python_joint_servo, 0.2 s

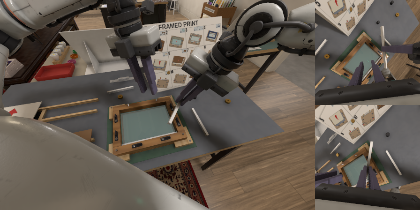R joints 113 16 -102 96 -64 60 75, 420 78 123, 1 38 -92, 0 -92 -38, 8. L joints 104 57 -80 116 -66 94 63, 380 182 167, -1 -24 -97, 0 -97 24, 30. Torso joints 308. Base. Camera 139 33 422, 58 28 -77, 44 -90 0
right.servo_j([1.967, 0.275, -1.785, 1.681, -1.109, 1.053, 1.313])
right.gripper.move(0.008)
left.servo_j([1.815, 0.990, -1.397, 2.022, -1.159, 1.635, 1.106])
left.gripper.move(0.030)
torso.move(0.308)
base.move(0.000, 0.000, 0.000)

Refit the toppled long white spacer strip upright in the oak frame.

right.servo_j([1.967, 0.273, -1.785, 1.681, -1.109, 1.053, 1.314])
right.gripper.move(0.007)
left.servo_j([1.815, 0.994, -1.396, 2.024, -1.158, 1.634, 1.105])
base.move(0.000, 0.000, 0.063)
